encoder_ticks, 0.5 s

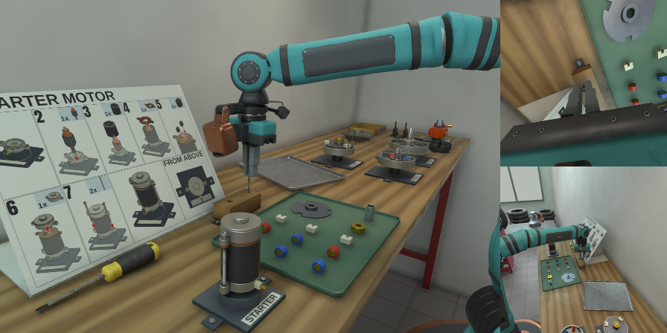R joints -9 1 99 0 80 -55, 661 97 93, 0 0 -100, -90 43 0, 7. Camera 387 825 339, 34 -90 -29, -93 -36 3
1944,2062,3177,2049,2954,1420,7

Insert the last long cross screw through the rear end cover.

1892,2048,3113,2048,3030,1451,5
